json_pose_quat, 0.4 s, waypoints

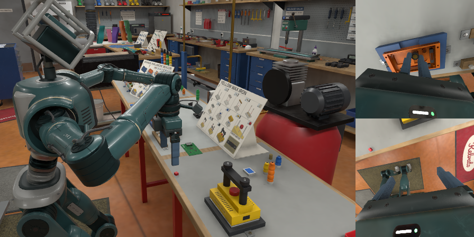R 358 -333 232, 0 0 -100, 0 -100 0, 110. L 534 470 48, 0 0 -100, -40 -92 0, 18. Base. Camera 156 -1051 622, 28 89 -36, 95 -31 -1
{"right": {"position": [0.358, -0.333, 0.232], "rotation": [0.001, -1.000, 0.000, 0.000], "gripper": 0.110}, "left": {"position": [0.534, 0.470, 0.048], "rotation": [0.002, -0.979, 0.203, 0.002], "gripper": 0.018}, "base": [0.000, 0.000, 0.000]}

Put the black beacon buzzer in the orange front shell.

{"right": {"position": [0.357, -0.333, 0.232]}, "left": {"position": [0.534, 0.470, 0.032], "rotation": [0.001, -0.979, 0.203, 0.000], "gripper": 0.000}}
